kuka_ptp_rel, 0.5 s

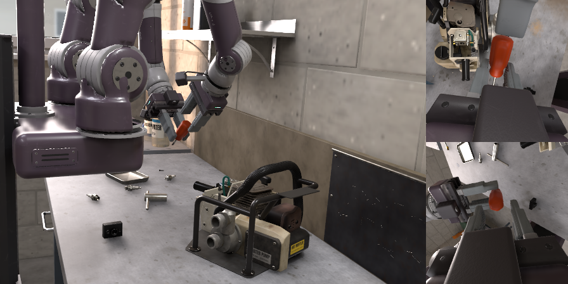R joints -14 9 28 118 68 48 -53, 318 35 1209, -13 68 -72, 11 -71 -69, 46. L joints 14 14 28 133 80 46 -173, 309 90 1158, 12 -70 -70, -99 -17 0, 29. Torso joints 912. Base. Camera -163 -1055 1394, 44 88 -20, 90 -44 5

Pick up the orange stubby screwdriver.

R: PTP_REL {A1 -4.64, A2 2.77, A3 3.25, A4 -2.49, A5 6.84, A6 -2.90, A7 -3.79}
L: GRIP(0.0)
